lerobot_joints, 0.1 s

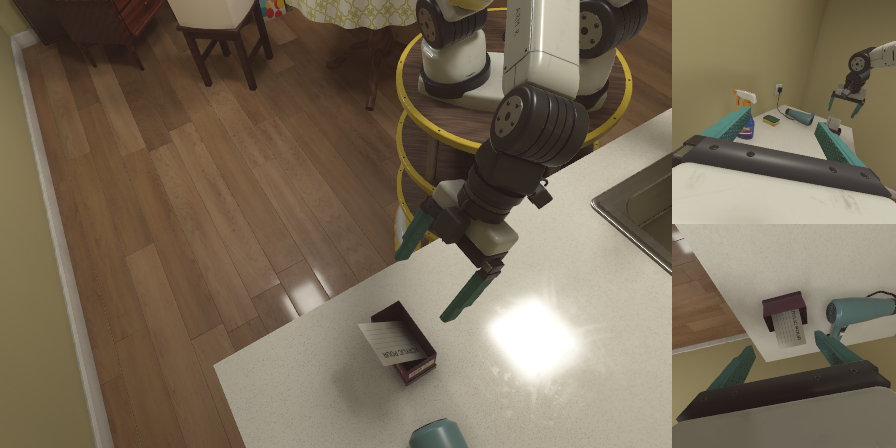R joints -39 42 -38 72 -11 57 61, 757 -94 191, 35 -35 -87, 71 71 0, 102. L joints 51 -2 -5 144 100 74 26, 483 317 269, 95 -30 -7, -31 -95 -4, 110. Camera 1065 -72 785, -52 -24 -82, -27 96 -11
{"right_j1.pos": -38.7, "right_j2.pos": 42.2, "right_j3.pos": -37.5, "right_j4.pos": 72.0, "right_j5.pos": -11.1, "right_j6.pos": 56.7, "right_j7.pos": 60.7, "right_grip.pos": 93, "left_j1.pos": 50.7, "left_j2.pos": -1.8, "left_j3.pos": -4.7, "left_j4.pos": 144.4, "left_j5.pos": 100.0, "left_j6.pos": 73.9, "left_j7.pos": 25.7, "left_grip.pos": 100}

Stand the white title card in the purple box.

{"right_j1.pos": -44.5, "right_j2.pos": 35.8, "right_j3.pos": -39.9, "right_j4.pos": 79.6, "right_j5.pos": -14.0, "right_j6.pos": 56.8, "right_j7.pos": 62.9, "right_grip.pos": 93, "left_j1.pos": 50.7, "left_j2.pos": -1.8, "left_j3.pos": -4.7, "left_j4.pos": 144.4, "left_j5.pos": 100.0, "left_j6.pos": 73.9, "left_j7.pos": 25.7, "left_grip.pos": 100}
